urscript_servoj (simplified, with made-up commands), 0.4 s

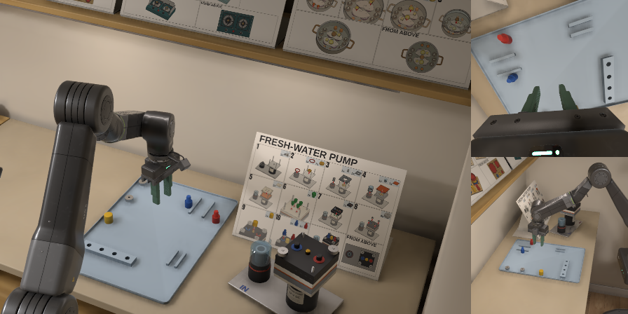R joints -2 51 67 0 63 113, 660 -44 110, 0 0 -100, -93 36 0, 38. Torso joints 533. Base. Camera -711 -540 1219, 81 17 -56, 23 -97 4
servoj([-0.0369, 0.8819, 1.1694, -0.0020, 1.0920, 1.9776])
rq_move(167)
set_torso([0.533])
set_base([0.000, 0.000, 0.0000])

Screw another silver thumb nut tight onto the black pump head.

servoj([-0.1682, 1.0162, 0.9840, -0.0009, 1.1390, 1.8469])
